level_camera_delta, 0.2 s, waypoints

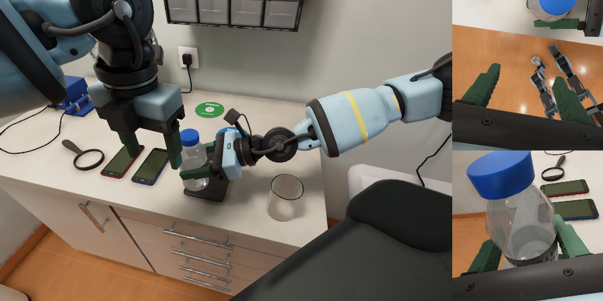R -86 359 339, -94 33 5, 5 0 100, 62. L -119 245 251, -1 100 -1, 94 0 -33, 70. Camera 472, 0 69 73, 100 0 0

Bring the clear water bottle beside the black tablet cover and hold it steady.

R481506454500483500493 L509504505500502500500
